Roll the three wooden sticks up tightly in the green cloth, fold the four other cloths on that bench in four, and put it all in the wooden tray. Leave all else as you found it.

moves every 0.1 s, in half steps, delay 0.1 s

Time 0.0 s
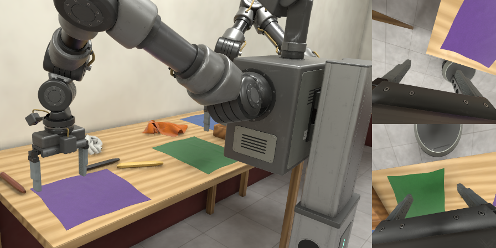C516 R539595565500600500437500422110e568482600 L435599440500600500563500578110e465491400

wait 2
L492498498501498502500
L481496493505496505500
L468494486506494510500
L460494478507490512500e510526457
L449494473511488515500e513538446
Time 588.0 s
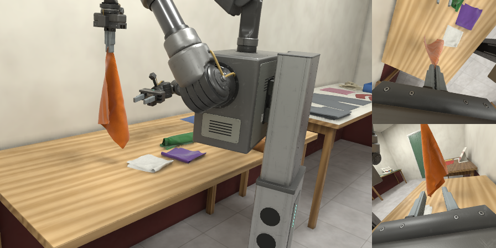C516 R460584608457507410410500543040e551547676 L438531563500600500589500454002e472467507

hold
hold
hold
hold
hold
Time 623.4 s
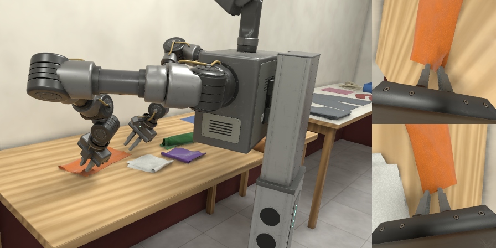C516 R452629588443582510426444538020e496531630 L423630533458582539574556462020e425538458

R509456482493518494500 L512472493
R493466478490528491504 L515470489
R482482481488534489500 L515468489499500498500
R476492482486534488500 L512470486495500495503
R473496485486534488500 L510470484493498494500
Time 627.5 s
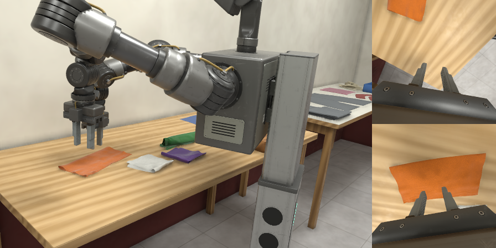C516 R425622563499600500537500593039e480534586 L433596494499600500593501463037e439503439

R512500536500506500500 B500500518
R512500534498506500500 L499498504 B500500515
R511498531500506500500 L498498510 B500500511
R509498529500506500500 L498500516500502500500 B500500507
R508500525500506500500 L498500518500504500500
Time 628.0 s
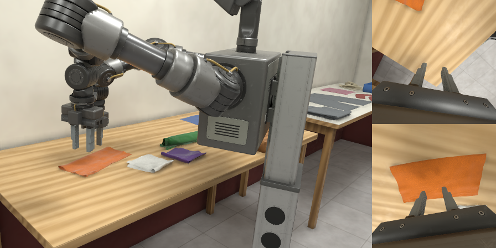C516 R425622563499600500536500593039e477532591 L435596488499600500595501468037e445503432

R507500520 L498500518500504500500
R504500515500504500500 L496500516500504500500
R504500509 L498500510
hold
hold
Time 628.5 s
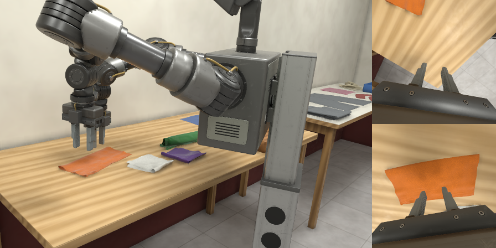C516 R426622567499600500539500592039e477532596 L434596491499600500594501466037e444503435

hold
R500504500500502500500
R500512502500504500500
R498522501500506500500
R496532501500508500500
R496538499500508500500
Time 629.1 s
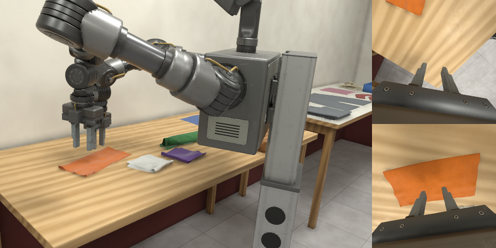C516 R426625567499600500542500591039e476535596 L434596491499600500594501466037e444503435

R496540501500508500500
R498536500
R500528502500502500500
R500518500
R500510500
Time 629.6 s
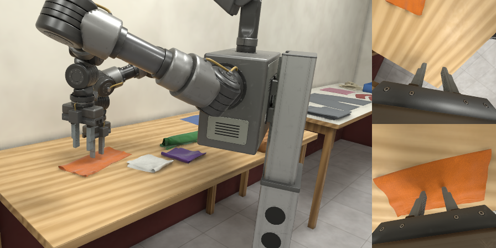C516 R425633567500600500546500589039e476540594 L434596491499600500594501466037e444503435

R500506500
R502506500
R500508500
R500510500
R500510500
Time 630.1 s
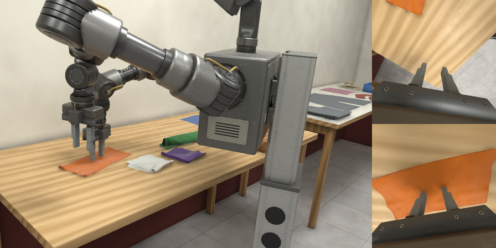C516 R425635567500600500546500589039e476542594 L434596491499600500594501466037e444503435

R500510500
R500508500
R502508500
hold
R502504500
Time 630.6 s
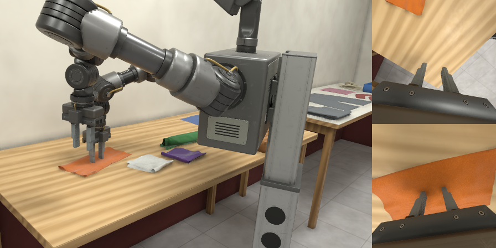C516 R425638567500600500546500589039e476544593 L434596491499600500594501466037e444503435

hold
R500504500500500500495
hold
hold
hold
R500504500500500500493
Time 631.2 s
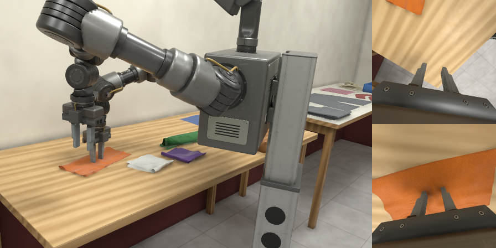C516 R425638567499600500546500589034e476544593 L434596491499600500594501466037e444503435

hold
R502504500500500500494
hold
hold
hold
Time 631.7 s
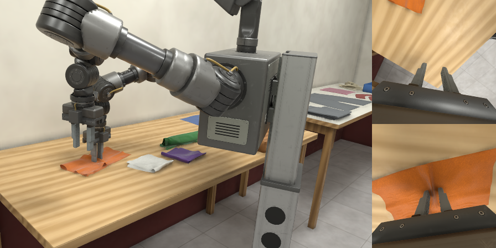C516 R425638567499600500546500589022e476544593 L434596491499600500594501466037e444503435

R500504500499500498494
hold
R500504500500500500500
hold
R500504500500500500494
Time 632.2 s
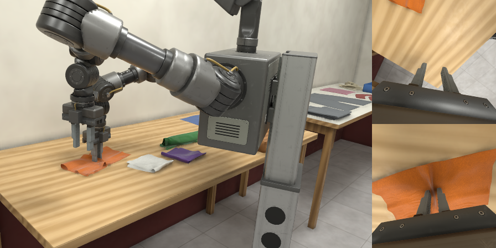C516 R425638567500600500546500589017e476544593 L434596491499600500594501466037e444503435

hold
hold
hold
R500504500500500500496
hold
R502504500500500500503
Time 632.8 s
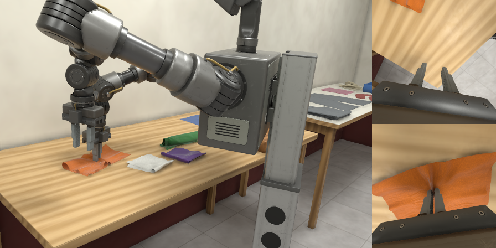C516 R425638567500600500546500589005e476544593 L434596491499600500594501466037e444503435

hold
R500504500500500500495
hold
hold
R502504500
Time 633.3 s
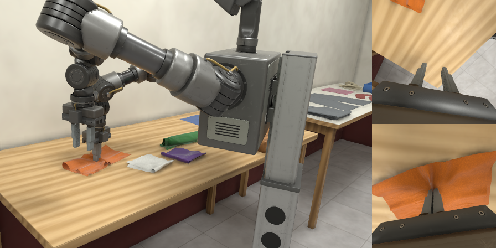C516 R425638567500600500547500589002e476544593 L434596491499600500594501466037e444503435

hold
hold
hold
R502500500
hold
R500498500
R500496500
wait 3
R500496500
R500492500
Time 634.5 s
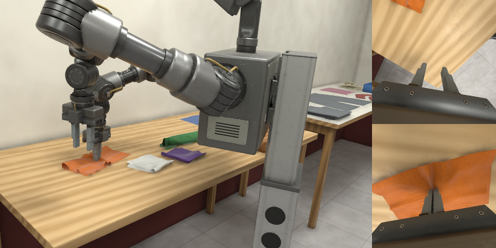C516 R425637567500600500546500589002e476543593 L434596491499600500594501466037e444503435

R500488500
R502484500
R502478500
R500476500
R500476500
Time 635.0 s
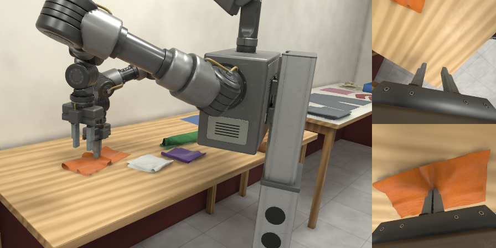C516 R425634567500600500546500589002e476541594 L434596491499600500594501466037e444503435

R500478500
R500482502
R500486500
R500490500
hold
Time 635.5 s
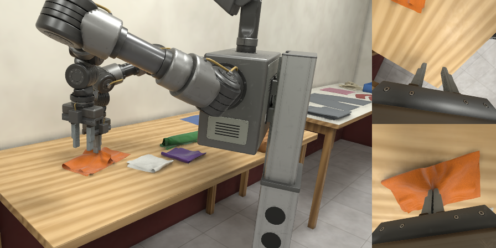C516 R425629567500600500547500589002e476538595 L434596491499600500594501466037e444503435

R502498500
hold
hold
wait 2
R500502500
R500504500
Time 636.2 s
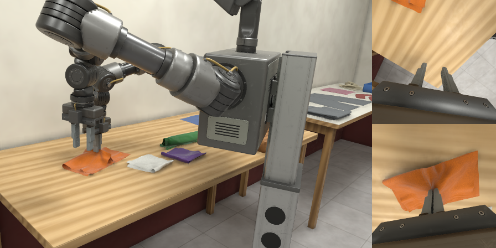C516 R425628567500600500547500589002e476537595 L434596491499600500594501466037e444503435

R500508500
R500514500
R500518500
R500520500
R500520500
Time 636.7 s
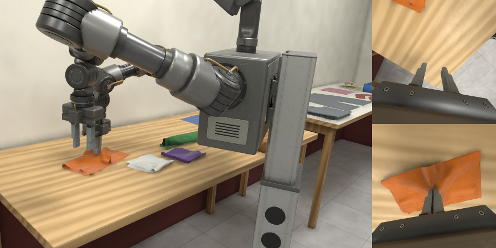C516 R425631567500600500546500589002e476539594 L434596491499600500594501466037e444503435

R500520500
R500518500
R502518500
R500514500
R500512500
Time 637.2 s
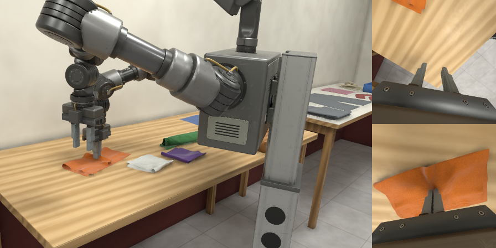C516 R425636567500600500546500589002e476543593 L434596491499600500594501466037e444503435

hold
R500504500500500500510
R500502500500500500506
R502502500500500500510
R502502500
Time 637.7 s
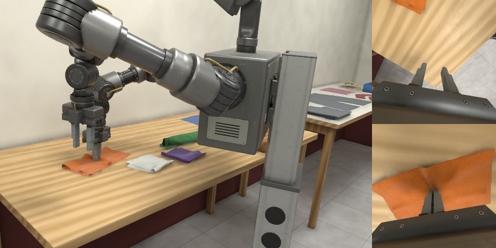C516 R425637567500600500547500588012e476544593 L434596491499600500594501466037e444503435

R500502500500500500509
R500502500
R500502500500500500507
hold
R500502500500500500507
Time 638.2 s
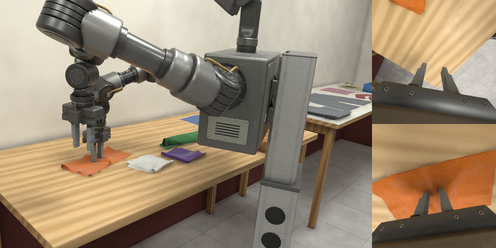C516 R425638567500600500547500588026e476544593 L434596491499600500594501466037e444503435

hold
R500502500500500500508
hold
R502502500500500500505
hold
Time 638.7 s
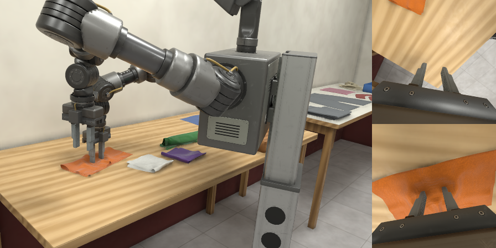C516 R425638567500600500547500588044e476544593 L434596491499600500594501466037e444503435

hold
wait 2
R500498500
R500492500
R500486500
R500484500
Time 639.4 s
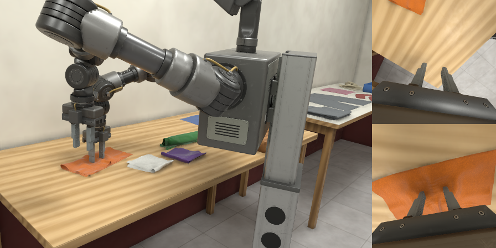C516 R425637567500600500547500588045e476544593 L434596491499600500594501466037e444503435

hold
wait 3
R502500500
R502500500500500500504
R504502501
R504504501500500500507
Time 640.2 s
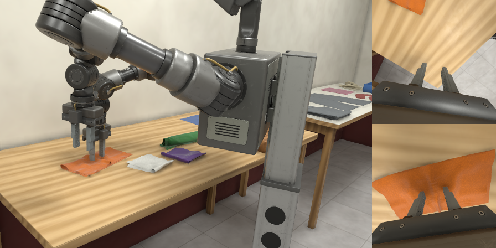C516 R425635567500600500547500588045e476542594 L434596491499600500594501466037e444503435

R504506501
R504508501
R502510500
R500510500
R500508500
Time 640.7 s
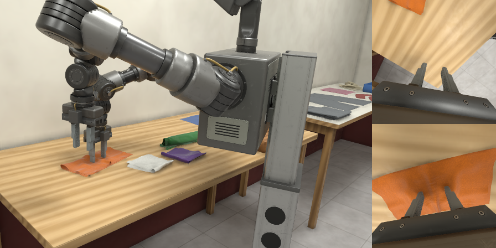C516 R426637567500600500547500588052e476544594 L434596491499600500594501466037e444503435

R502508500
R502508500
R500510500
hold
hold
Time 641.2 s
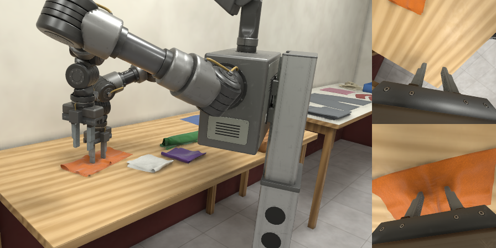C516 R426638567500600500547500588052e476544594 L434596491499600500594501466037e444503435

hold
R502510500500500500493
hold
hold
R500510500498500500504
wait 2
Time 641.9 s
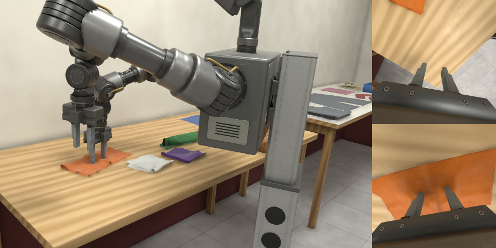C516 R426638567500600500547500588052e476544594 L434596491499600500594501466037e444503435

R500510500500498500500
R500510500500498500490
R500510500500500500493
hold
R502510500
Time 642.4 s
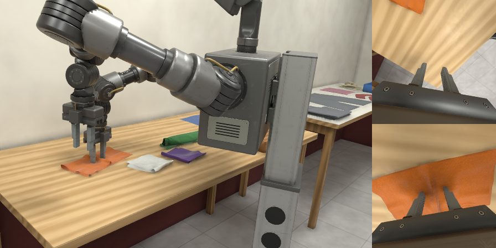C516 R426638567499600500546500589040e476544594 L434596491499600500594501466037e444503435

R502510500500500500503
R502510500500500500497
hold
hold
hold
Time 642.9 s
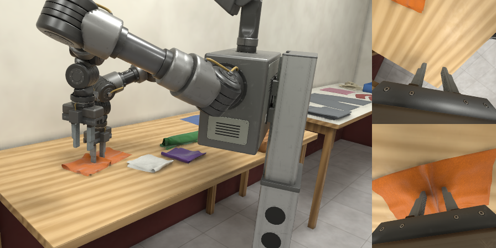C516 R426638567499600500547500588035e476544594 L434596491499600500594501466037e444503435

R502510500499500498493
hold
R500510500500500500494
hold
R500510500500500500493
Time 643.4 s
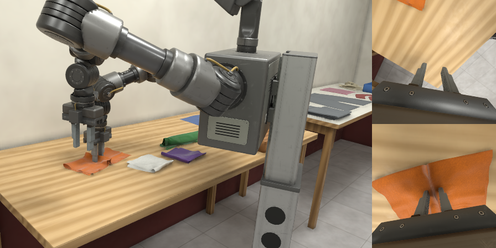C516 R426638567500600500547500588023e476544594 L434596491499600500594501466037e444503435

hold
R502510500500498500494
hold
R502510500500500500496
hold
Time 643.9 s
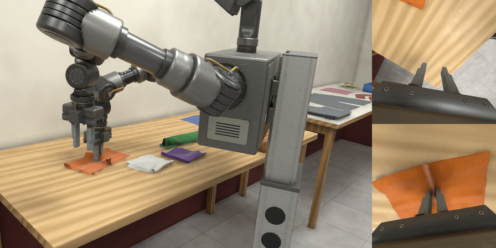C516 R426638567499600500546500589012e476544594 L434596491499600500594501466037e444503435

R502510500499500498495
hold
hold
R500510500500500500500
hold
R500508500
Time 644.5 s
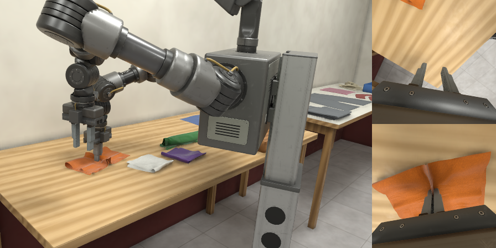C516 R426638567500600500546500589003e476544594 L434596491499600500594501466037e444503435

R500504500
R500502500
R500500500
R502498500
R502496500
R500496500
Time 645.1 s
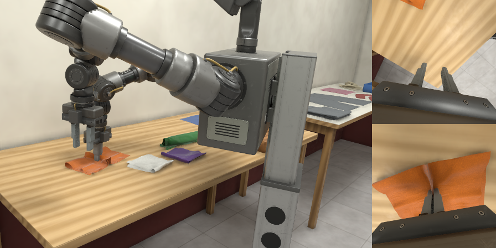C516 R426637567500600500546500589003e476544594 L434596491499600500594501466037e444503435

hold
hold
hold
R500496500
R500492500
R502482500
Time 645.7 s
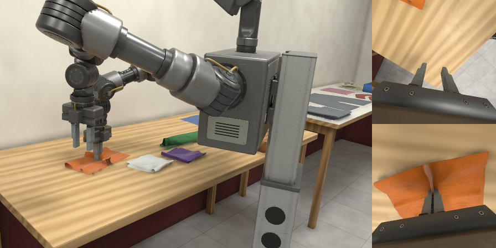C516 R426636567500600500546500589003e476543595 L434596491499600500594501466037e444503435

R502476500
R500468500
R500466500
R500462500
R500460500
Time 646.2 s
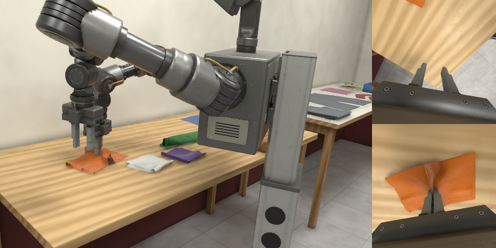C516 R426629567500600500546500589003e476539596 L434596491499600500594501466037e444503435

R502462500
R502462500
R502462500
R500462500
R500462500
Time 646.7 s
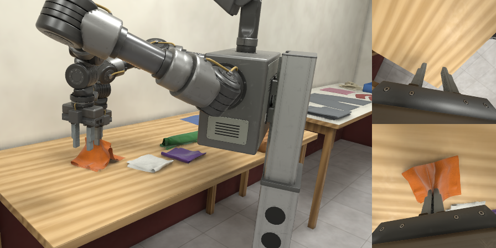C516 R426620567500600500546500589003e477532597 L434596491499600500594501466037e444503435

R500462500
R500460500e505464497
R500462500e505462495
R500462500e506462493
R502462499e507466498
